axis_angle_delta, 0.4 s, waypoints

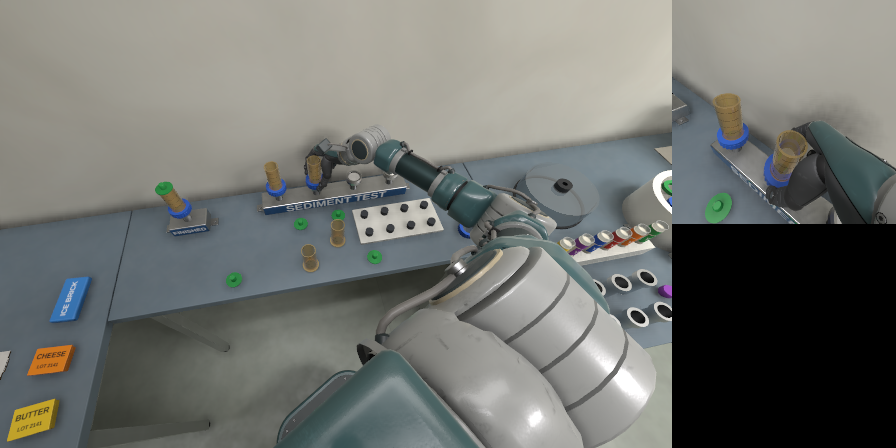R 567 -334 98, 10 42 -90, 98 -21 1, 50, tips 15 11 125, 23 75 126, 7 75 126, -10 40 66, -22 39 59. Base. Head -38 58. Camera 107 -48 710, 42 -33 -85, -62 -78 0

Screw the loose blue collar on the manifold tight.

position: -0.2 -0.2 -0.1; rotation: 0.01 0.03 -1.00 23.9; gripper: 3.3; thumb: 0.1 1.0 -0.1; index: 0.0 -0.6 -0.1; middle: -0.1 -0.8 -0.2; ring: 0.0 0.1 -0.2; little: 0.1 0.1 -0.2
base: 0.0 0.0 0.0
